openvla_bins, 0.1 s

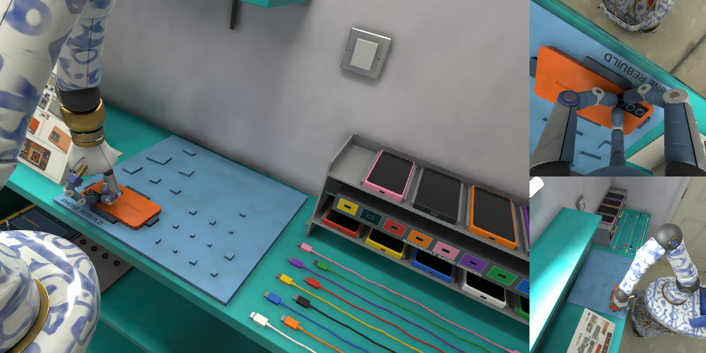R -360 53 783, -8 83 55, -88 -32 36, 14, tips 0 -9 132, 16 9 132, -16 9 132. Base. Camera 1375, 17 -80 -57

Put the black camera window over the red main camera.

128 128 128 128 128 128 37 128 127 128 128 128 128 127 128 128 128 128 128
